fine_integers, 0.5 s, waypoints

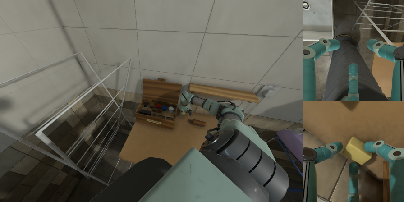R 393 -655 31, 8 -32 -95, 74 66 -15, 43, tips 0 -30 147, 26 15 147, -25 15 147. L 332 298 516, 26 0 -97, 91 -34 24, 55, tips 0 35 147, 30 -18 147, -31 -18 147. Base. Head -38 42. Camera 90 -52 717, 58 -46 -67, -61 -79 0
39340,-65531,3126,11615,26684,-3826,4303,0,-2969,14665,2562,1494,14668,-2529,1459,14656,33159,29823,51553,24382,17060,3198,5461,0,3522,14672,3021,-1808,14652,-3066,-1788,14668,0,0,0,-6618,7346

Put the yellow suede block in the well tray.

39358,-65644,2495,11609,26675,-3833,4350,0,-3014,14673,2618,1556,14634,-2526,1533,14690,33138,29832,51554,24369,17056,3182,5499,0,3530,14670,3001,-1806,14654,-3097,-1807,14661,3,1,2,-6513,7319
